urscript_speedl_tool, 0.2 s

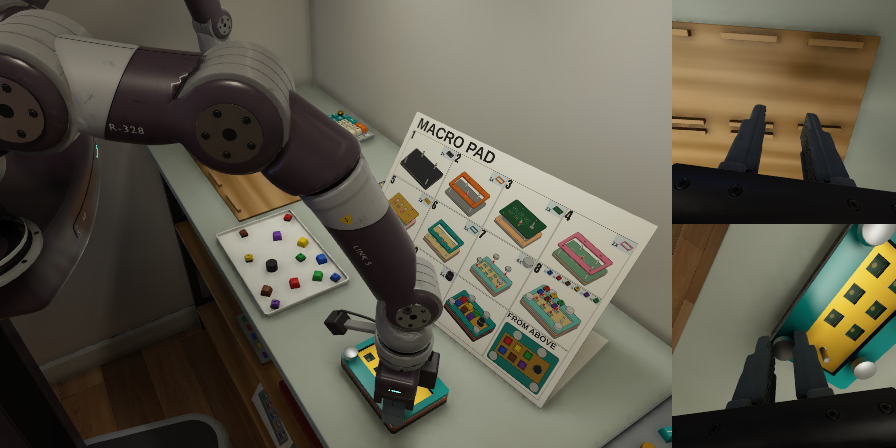R 75 638 394, -1 100 0, 25 0 97, 21. L -258 563 1086, 0 100 -1, -41 0 91, 36. Base. Camera 683, -1 63 78, 100 1 0

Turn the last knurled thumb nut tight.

speedl(in_tool([0.000, 0.000, 0.000, -0.03, 0.02, 2.19]), a=5) # right
rq_move(211) # right
speedl(in_tool([0.000, 0.000, 0.000, 0.00, 0.00, 0.00]), a=5) # left
rq_move(158) # left
set_base([0.000, 0.000, 0.00])
